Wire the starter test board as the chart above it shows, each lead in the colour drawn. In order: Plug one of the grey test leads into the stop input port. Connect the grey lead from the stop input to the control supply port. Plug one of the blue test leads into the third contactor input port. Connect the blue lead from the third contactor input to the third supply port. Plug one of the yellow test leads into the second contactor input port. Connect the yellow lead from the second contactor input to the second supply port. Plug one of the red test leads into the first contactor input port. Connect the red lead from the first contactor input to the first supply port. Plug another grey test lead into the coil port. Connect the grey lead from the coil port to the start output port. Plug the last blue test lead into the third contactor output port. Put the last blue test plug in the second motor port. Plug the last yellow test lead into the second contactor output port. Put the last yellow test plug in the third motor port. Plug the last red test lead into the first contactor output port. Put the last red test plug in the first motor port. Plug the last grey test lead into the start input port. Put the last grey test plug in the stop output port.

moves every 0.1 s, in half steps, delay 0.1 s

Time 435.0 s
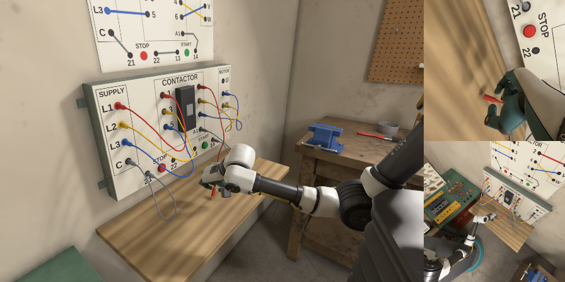C525 R501629419516590540407500537011t517528607i518566608m506543574r490540566l478539559e587598360

R491528537
R493526536498502501500
R497520527498502501500
R500512521
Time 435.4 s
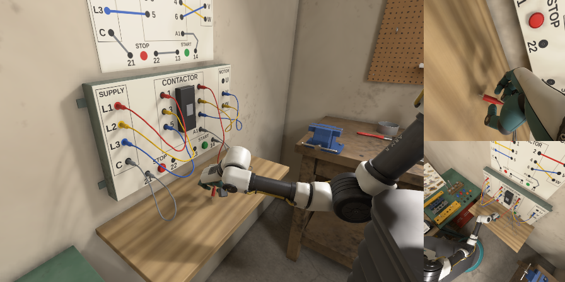C525 R499635427516591539407500538011t517528607i518566608m506543574r490540566l478539559e586597365

R505510513
R506508510
hold
hold
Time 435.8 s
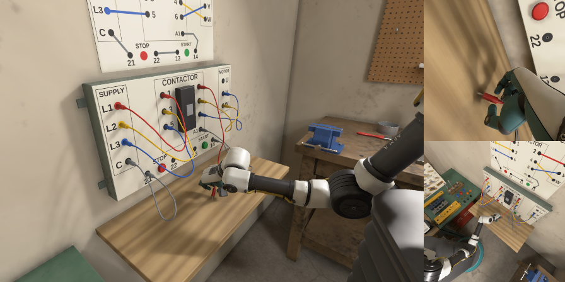C525 R500638430516591538407500538011t517528607i518566608m506543574r490540566l478539559e586596367

hold
Rt500505500i500495500
hold
Ri500495500
Ri500495500
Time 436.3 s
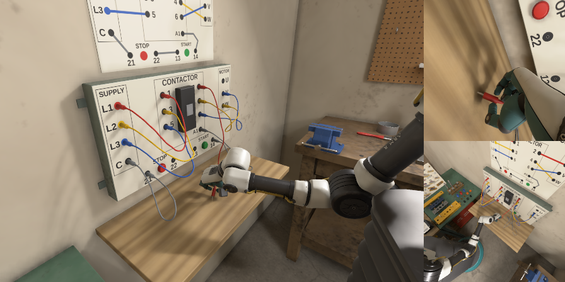C525 R500638430516591539407500538006t517532607i518562608m506543574r490540566l478539559e586596368

Rt500501500i501495500
Rt500502500i501495500
Rt501501498i501497498
Rt501507495i501492494m500500497r500500497l501500498
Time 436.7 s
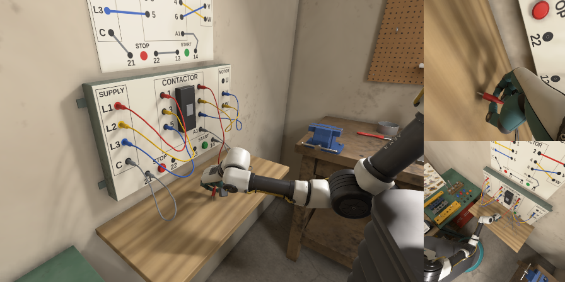C525 R500638430516591539407500538003t517533607i519558609m507543574r490540566l478539559e586596368

Rt502513492i503488491
Rt502516492i503486492m500500497r500500497l501501497
Rm500500497r500500497
Rm500500497l501501498
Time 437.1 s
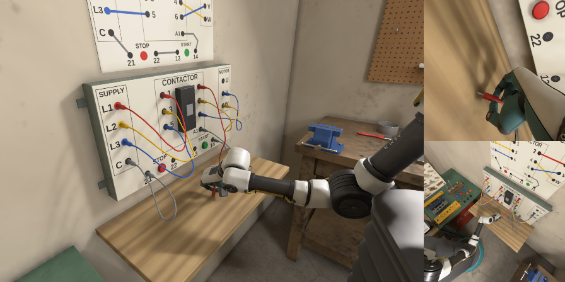C525 R500638430516591539407500538000t518535605i519556607m507544571r490540563l479540557e586596368

Ri503486492m500500497r500500497l500500498
Rm500500497l500500498
Rm500500497r500501497l500500498
R502494499
R502478499m500500497r500501497l500501498
R502458499
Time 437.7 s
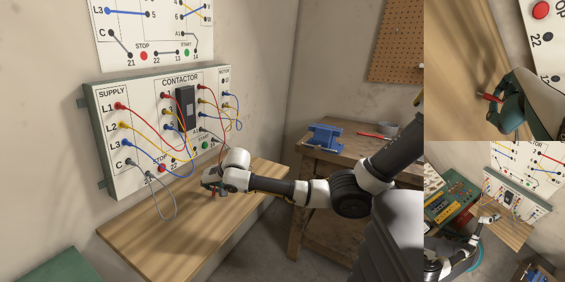C525 R500638430516591539407500538000t518535606i519556607m507544566r490541559l479540553e586596368

R503432501499504503500
R506414503498508505500i503486492m500501499r500501499l500501499
R516398507498518508500
R523390512497528511500
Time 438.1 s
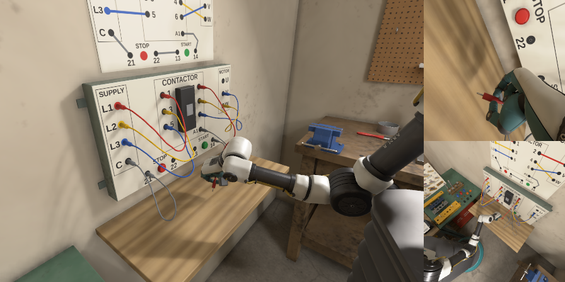C525 R501627430515591538408499540000t518535606i519556607m507544563r490542557l478541552e586595369

R527382512495534516500
R531382510494534517500
R533384509491534517500
R534384508491534517500
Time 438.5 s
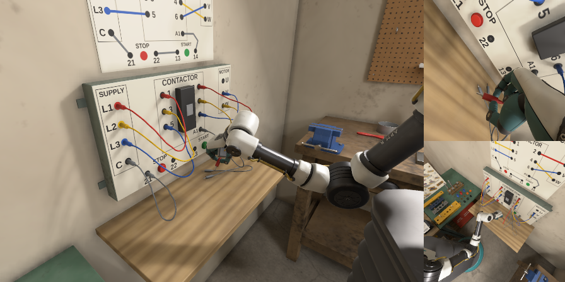C525 R506605433513594532419491558001t518535606i519556607m507545563r490542556l478542551e586593375

R536384512489534518500
R541390520487534517500
R546406541485534518500
R552424560485534518500
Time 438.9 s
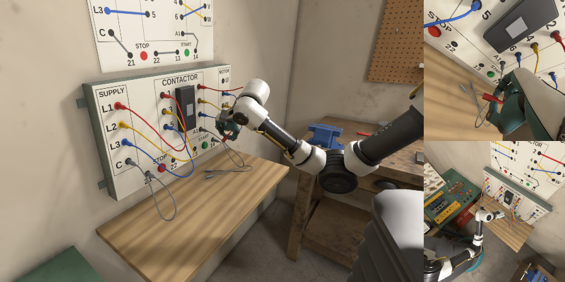C525 R513583435507597522436487576001t518535606i519556607m507545563r490542556l478542551e584588385

R558446573487534517500
R559460575489534518500
R542470561491534517500
R520470548491534517500
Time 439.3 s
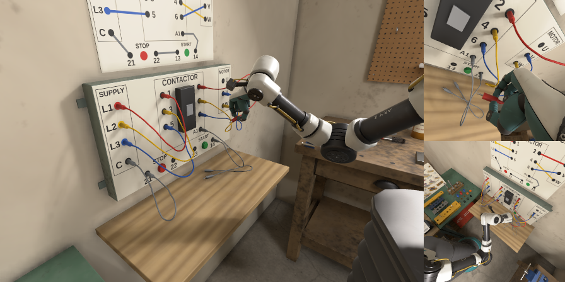C525 R523572449499599512457489590001t518535606i519556607m507545563r490542556l478542551e597575406

R506470538489536518500
R503470537491536517500
R503472537491536517500
R504474539491534517500
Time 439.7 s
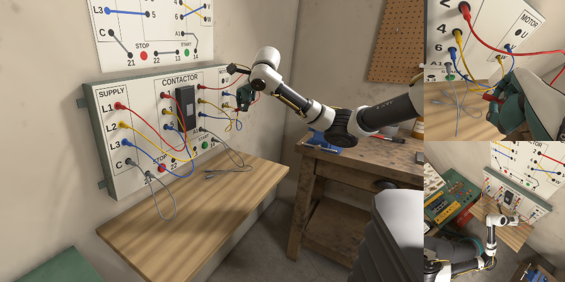C525 R526567458489599507482491598001t518535606i519556607m507545563r490542556l478542551e599568412

R507472540492534518500
R507472537492534518500
R506472535492536518500
R505472536491536517500
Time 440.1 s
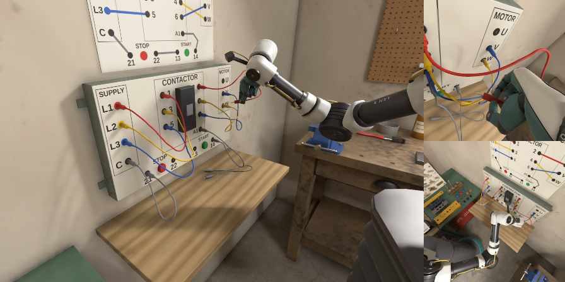C525 R527562466478598504506497600001t518535606i519556607m507545563r490542556l478542551e596564415

R505474536491534517500
R505474536491534517500
R506474535491534517500
R506472535489534518500
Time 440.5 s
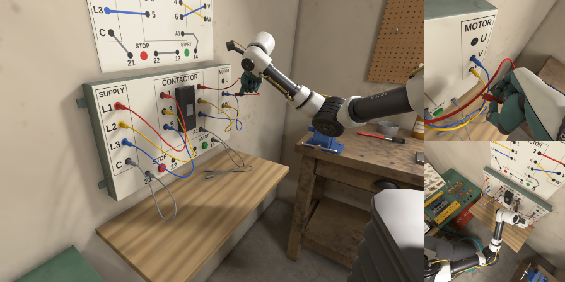C525 R527557474468595504530506595001t518535606i519556607m507545563r490542556l478542551e590560416

R506472535492536518500
R506472535492536518500
R503474533491534517500
R501476534492530514500
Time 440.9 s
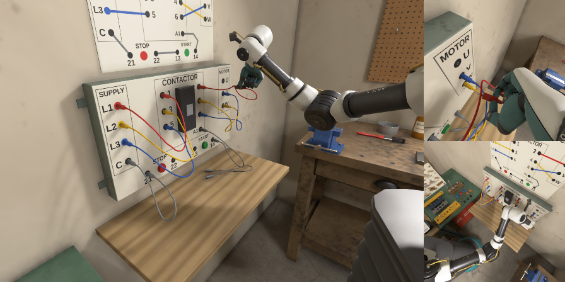C525 R528552482457590507551518584001t518535606i519556607m507545563r490542556l478542551e584555416

R485482534494520510500
R471490535498510505500
R473494522501504502500
hold
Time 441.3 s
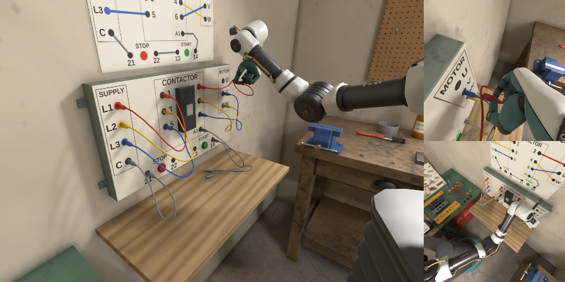C525 R526549489452587509561526575001t518535606i519556607m507545563r490542556l478542551e574548415

hold
hold
hold
hold
